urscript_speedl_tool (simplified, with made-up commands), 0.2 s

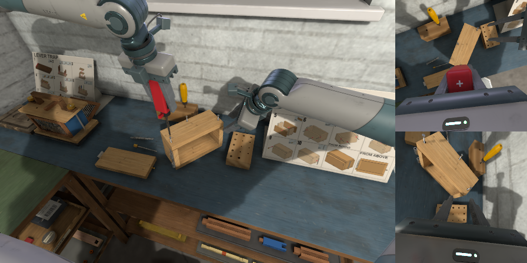R 94 466 510, -30 82 48, 38 -36 85, 50. L -108 343 461, 11 97 21, 89 -1 -46, 42. Base. Camera 636, -3 70 71, 100 4 0

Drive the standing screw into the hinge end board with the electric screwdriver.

right: speedl(in_tool([-0.044, -0.024, 0.073, -0.25, 0.50, 1.10]), a=5)
right: rq_move(155)
left: speedl(in_tool([0.001, 0.001, 0.001, 0.00, 0.00, 0.00]), a=5)
left: rq_move(190)
set_base([0.000, 0.000, 0.00])
